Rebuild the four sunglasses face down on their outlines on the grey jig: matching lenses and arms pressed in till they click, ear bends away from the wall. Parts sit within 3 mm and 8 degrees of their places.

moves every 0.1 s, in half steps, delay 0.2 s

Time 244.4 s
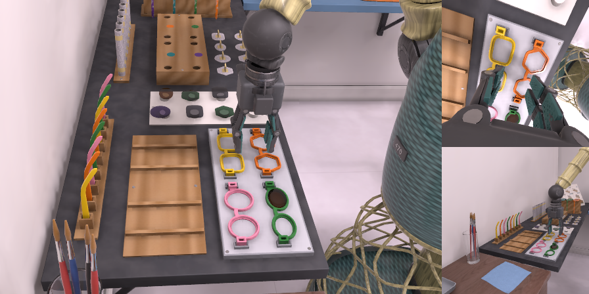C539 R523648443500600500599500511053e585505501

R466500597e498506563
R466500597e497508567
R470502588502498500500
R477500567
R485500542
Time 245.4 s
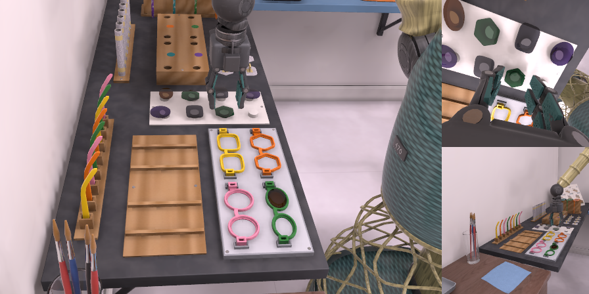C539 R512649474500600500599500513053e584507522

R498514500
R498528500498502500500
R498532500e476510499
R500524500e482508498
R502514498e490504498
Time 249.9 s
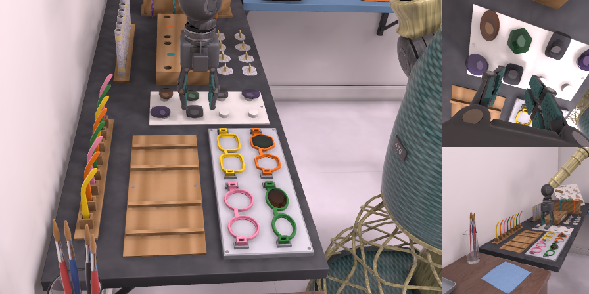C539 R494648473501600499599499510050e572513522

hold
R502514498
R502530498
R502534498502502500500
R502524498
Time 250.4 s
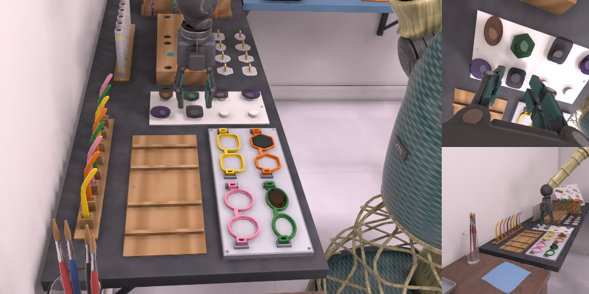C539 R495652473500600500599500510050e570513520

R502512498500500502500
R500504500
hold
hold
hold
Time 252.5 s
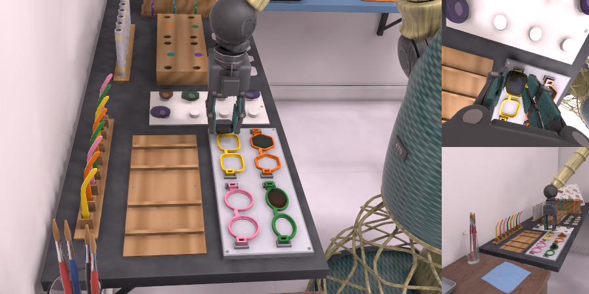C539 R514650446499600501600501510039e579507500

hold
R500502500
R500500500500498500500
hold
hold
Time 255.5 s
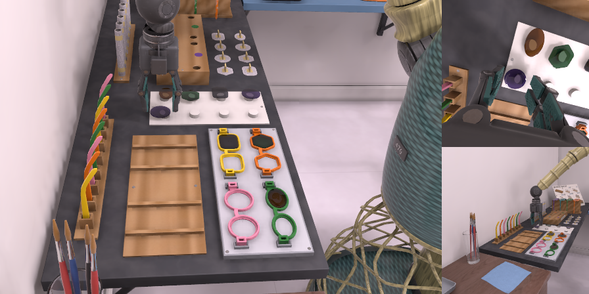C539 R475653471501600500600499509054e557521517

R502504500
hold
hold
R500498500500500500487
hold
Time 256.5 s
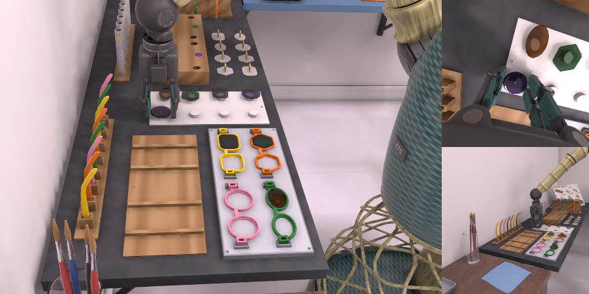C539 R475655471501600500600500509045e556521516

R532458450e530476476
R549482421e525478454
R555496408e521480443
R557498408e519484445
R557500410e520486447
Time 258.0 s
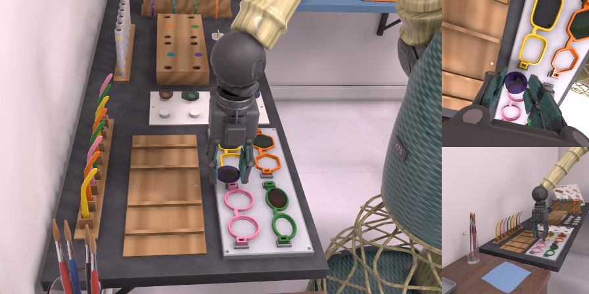C539 R516648407500600501600500509045e576511474

R507530487e487510483
R500518500e491506496
Re498502502
hold
hold
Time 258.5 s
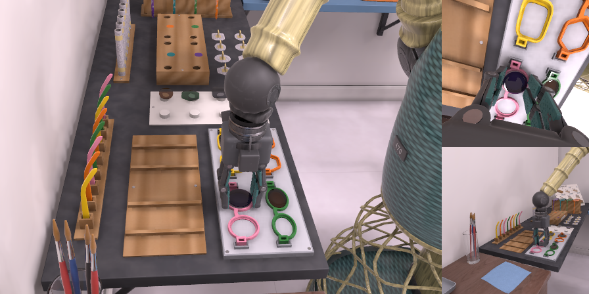C539 R519654402500600500600500509045e575513469

R500500500500500500510
R500500500500500500508
hold
hold
R500496502
R497474514
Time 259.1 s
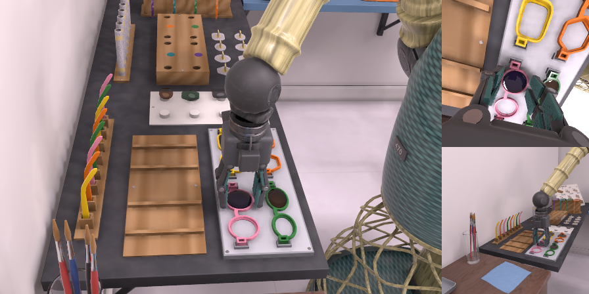C539 R519654402500600500600500509053e575513469

R491454529
R482462562e508482557
R472488590500502500500e495488567
R467502603e491494570
R468502606502502500500e493496568
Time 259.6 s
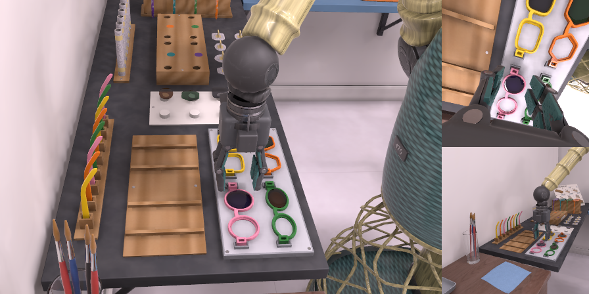C539 R515647415500600500600500509053e576510481

R470500606502504500500e495496569
R469500604e496498565
R467502603502502500500e496500565
R469502604502502500500e498502563
R469502604502502500500e498504563
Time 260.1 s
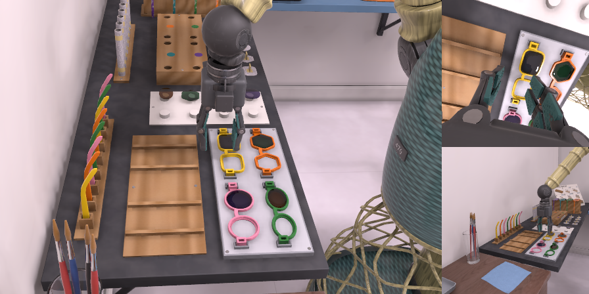C539 R507647441500600500600500507053e574509500

R469502604502502500500e500504564
R469500604502502500500e501506562
R469500604502504500500e501508560
R469500602e501510560
R468500595502502500500
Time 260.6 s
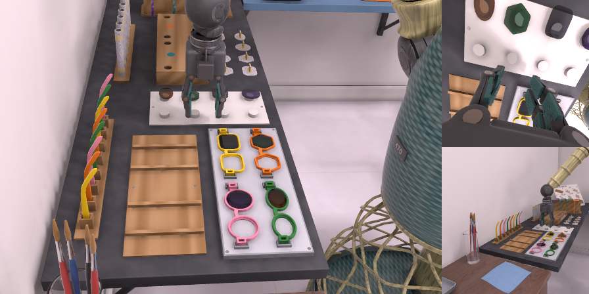C539 R498648469500600500600500505053e574511519

R474500578
R482500553
R492498527
hold
hold
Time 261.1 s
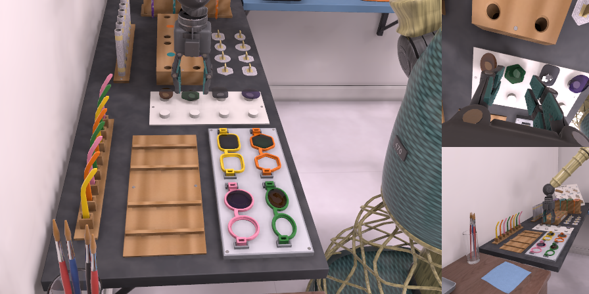C539 R491648490500600500600500503053e574513530

hold
hold
hold
R500516498500502500500
R498532498498502502500e481512502
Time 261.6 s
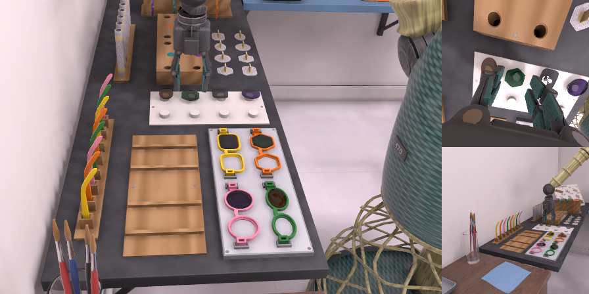C539 R491648490500600501600500503053e574513529

R498534500e481512504
R500526500500500500500e484508500
R502514498e490504498
Re498502500
hold
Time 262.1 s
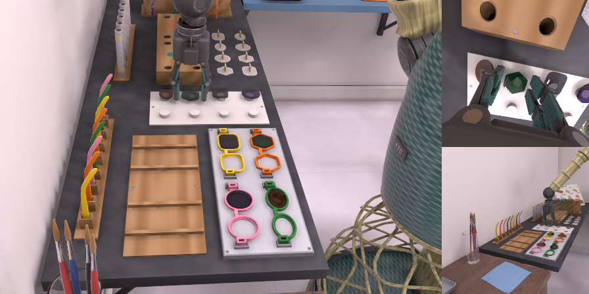C539 R491655490500600500600500502053e570515529

hold
R500498500500500500486
hold
R500500500
hold
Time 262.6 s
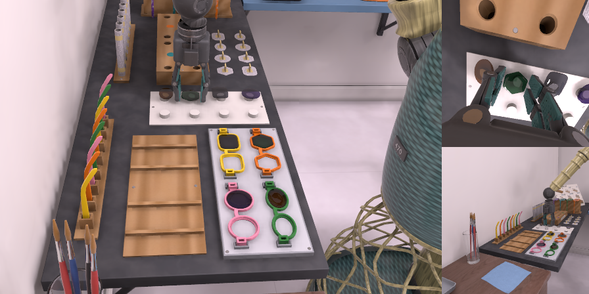C539 R491655490500600500600500502043e570515529

R501496496
R507472489
R518450475
R538458447500498500500
R555482420500496500500e527476461
R562498407e521480453
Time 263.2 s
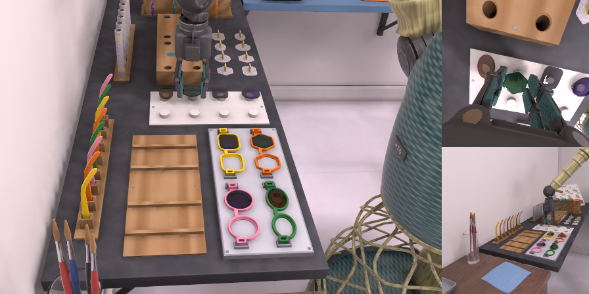C539 R496648484500600500600500503043e576511526

R566500408498498498500e520482449
R565498410498496500500e522484449
R563498410e520484449
R566500408498496500500e520486447
R566500406e520488445
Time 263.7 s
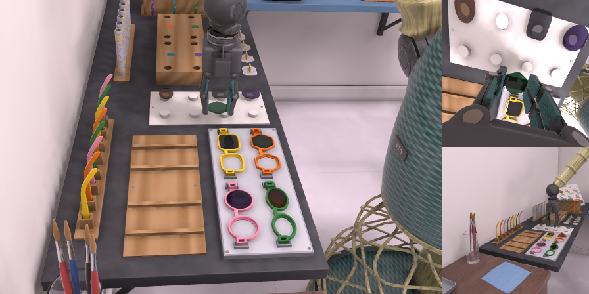C539 R511647462499600500600501506043e583506511

R566500408498496498500e520492445
R563500410e518494447
R556510416498498500500e510498447
R549520429498498500500e501502449
R530528458e489506465
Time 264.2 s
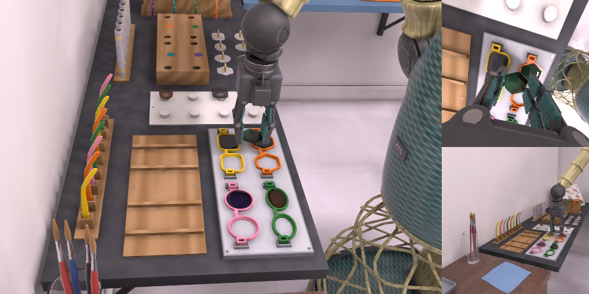C539 R529648437499600501600500509043e589503494

R509530486
R500520500
hold
hold
hold
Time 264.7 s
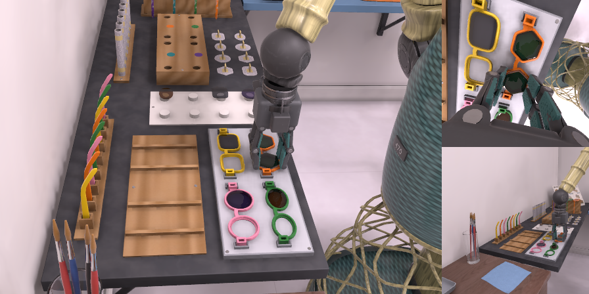C539 R534654430500600500600500510043e586504488

R500498500
R500496502
R500498502
R500502500
R500504498
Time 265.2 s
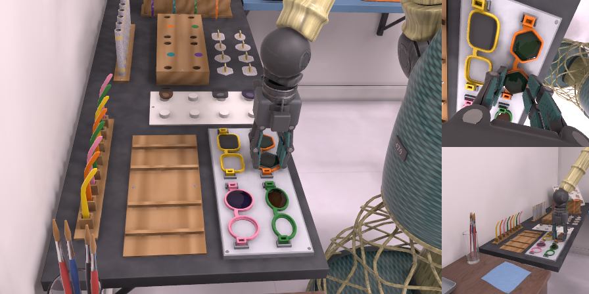C539 R534653430500600500600500510043e587504488

hold
hold
hold
R500500500500500500510
R500500500500500500507
hold
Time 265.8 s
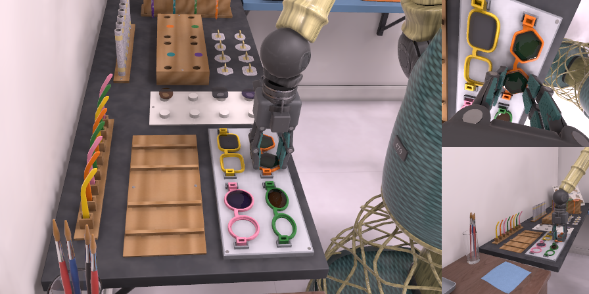C539 R534654430500600500600500510043e587504488

hold
R499492504
R499470514
R499456533
R497470567e524490567
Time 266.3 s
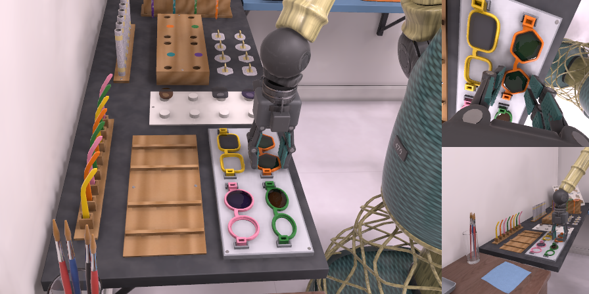C539 R534652431500600500600500510050e588503491

R491490594500500500505e514496577
R490502606e512498576
R493502605e515498571
R495502603e518500567
R493504605e520504568
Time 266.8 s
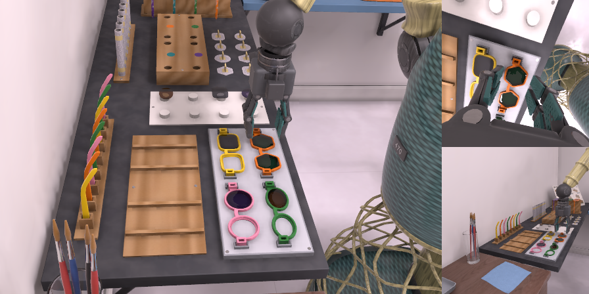C539 R532647455500600499600500510055e593502511

R490504606e522506568
R491502603e521506562
R494502591e515510571
R494502581e505528604
R494502570e499544625
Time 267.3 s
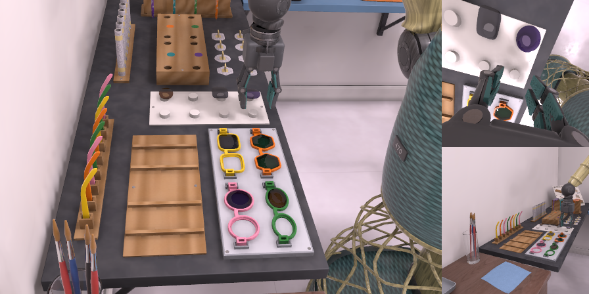C539 R530648480500600498600500510055e598504532

R495502560502502498500e498550618
R498502538e498540584
R498500516e498518534
Re499502504
hold
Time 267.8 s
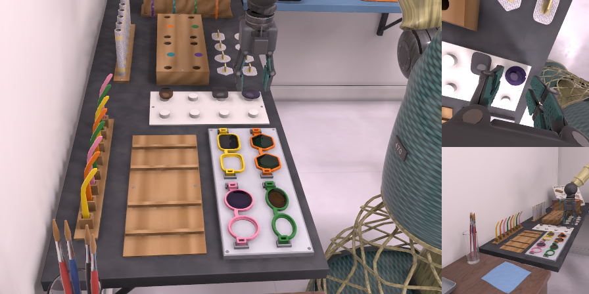C539 R529649496500600499600500509055e598515558

hold
R500516498502498500500
R500530498e474500486
R498532498e474502488
R500524500e481502492
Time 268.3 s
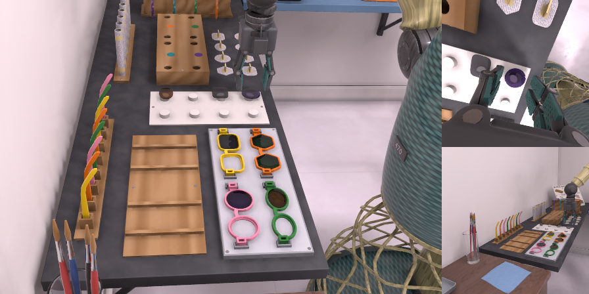C539 R529651496500600500600500510055e595514556

R502514500e491500496
Re498500500
hold
hold
R500500500500500502487
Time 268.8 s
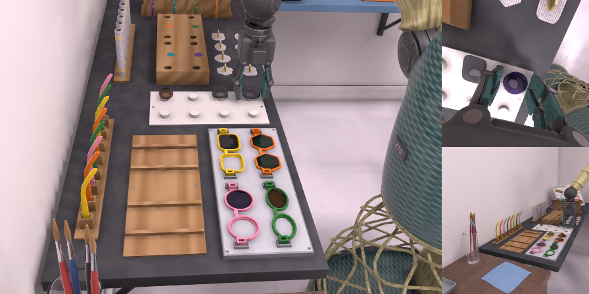C539 R529655496500600500600500510055e592515555

hold
hold
hold
R500484492
R499456479e520494502
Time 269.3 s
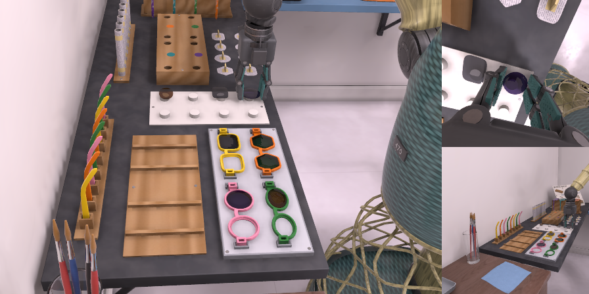C539 R529655496499600500600501510045e593514555

R496450452e510488484
R494474419e475484447
R491494395e452484420
R490500387500500498500e448486412
R492500388e450492413
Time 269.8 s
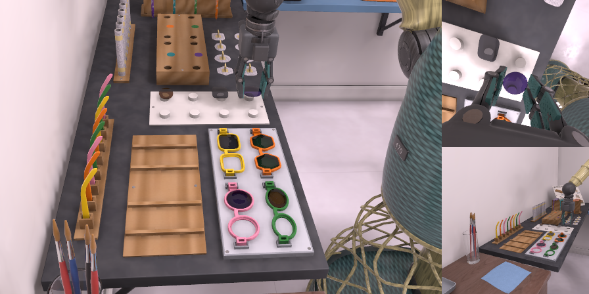C539 R527647479499600501600501510045e590510544

R490500387e454494414
R489502385e458498415
R490502387e459502417
R490500387e463504416
R490500387e465506416
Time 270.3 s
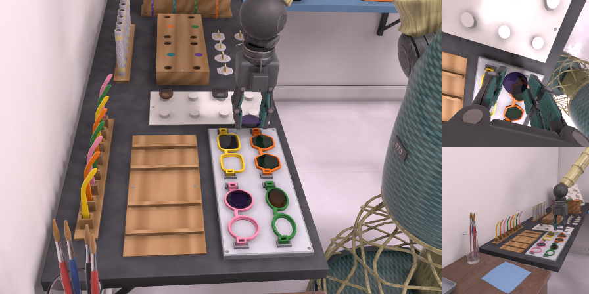C539 R525648449500600501600500510045e579509519

R492502388e467510417
R490502387e472512416
R490502387e472514416
R490500387e475516419
R490500389e477520419
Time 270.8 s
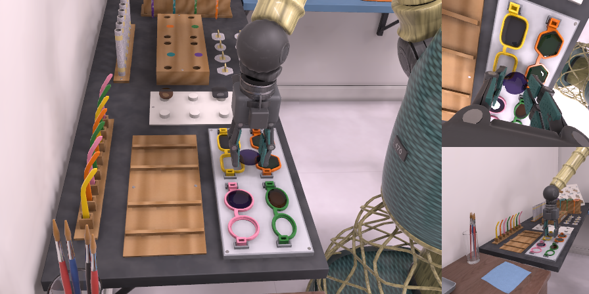C539 R523648418500600501600500510045e571511495

R490502387e479524419
R492508392e479526421
R491516404e480528424
R493526431e483526441
R497532469e487518468
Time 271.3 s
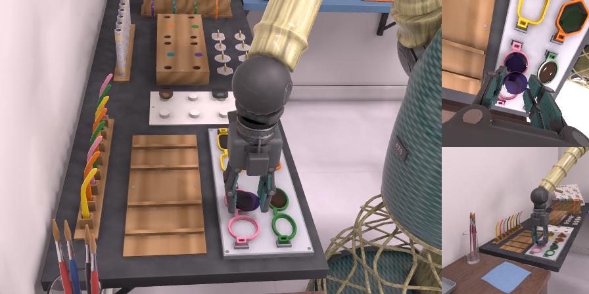C539 R521649389500600501600499510045e565518472

R499526494e490510488
Re496502499
R500506502500500502500
hold
hold
